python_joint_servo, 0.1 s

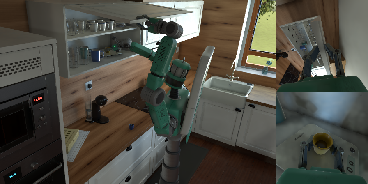R joints 132 27 71 51 89 53 29, 765 -337 692, 92 -3 -39, -3 -100 0, 39. L joints 170 37 117 56 87 92 -72, 205 360 1058, 95 -30 9, -9 2 100, 20. Torso joints 406. Base. Camera -251 1578 1211, 31 -86 -39, -93 -36 4
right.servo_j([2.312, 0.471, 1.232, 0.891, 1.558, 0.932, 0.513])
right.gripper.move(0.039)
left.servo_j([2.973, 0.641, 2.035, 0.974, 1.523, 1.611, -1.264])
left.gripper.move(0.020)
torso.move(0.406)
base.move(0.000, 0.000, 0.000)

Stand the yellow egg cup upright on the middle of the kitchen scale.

right.servo_j([2.313, 0.476, 1.229, 0.903, 1.553, 0.931, 0.521])
right.gripper.move(0.079)
left.servo_j([2.972, 0.642, 2.034, 0.974, 1.522, 1.609, -1.264])
left.gripper.move(0.000)
